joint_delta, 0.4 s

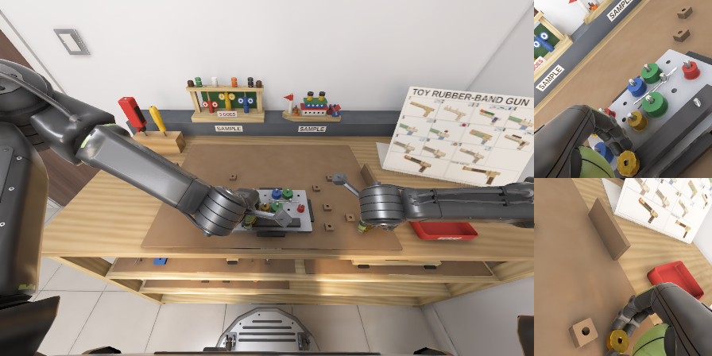R joints 100 58 -116 138 56 -102 137, 361 -285 27, -1 0 -100, 56 -83 0, 21, tips 15 28 124, 23 64 125, 6 64 126, -10 43 56, -22 42 51. L joints 114 22 -121 136 -128 71 -66, 369 46 52, 1 1 -100, -99 16 -1, 31, tips 15 -23 124, 23 -69 125, 6 -70 125, -10 -43 56, -22 -41 51. Torso joints 363. Base. Head 0 46. Camera 102 0 492, 69 0 -72, 0 -100 0

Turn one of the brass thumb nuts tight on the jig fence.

R501500501500502499500485t500508498i500496499m500496499r500500500l500500500 L453355576371746752868501t500501500i500499500m500499500r500502506l500502505 T499 B500500500
